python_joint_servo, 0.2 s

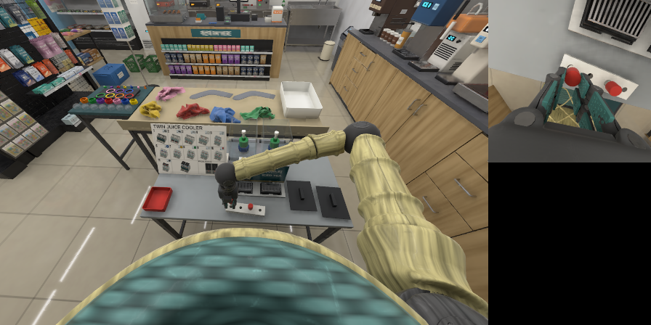R joints 82 22 73 123 -108 -77 106, 475 77 95, 0 0 -100, -3 -100 0, 24. Torso joints 694. Base. Head 1 50. Camera 127 2 818, 64 2 -77, 3 -100 0
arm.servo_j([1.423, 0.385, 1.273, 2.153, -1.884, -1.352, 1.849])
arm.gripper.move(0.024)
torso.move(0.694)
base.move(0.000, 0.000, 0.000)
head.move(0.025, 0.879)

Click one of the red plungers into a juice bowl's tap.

arm.servo_j([1.487, 0.406, 1.320, 2.172, -1.793, -1.378, 1.823])
arm.gripper.move(0.014)
torso.move(0.692)
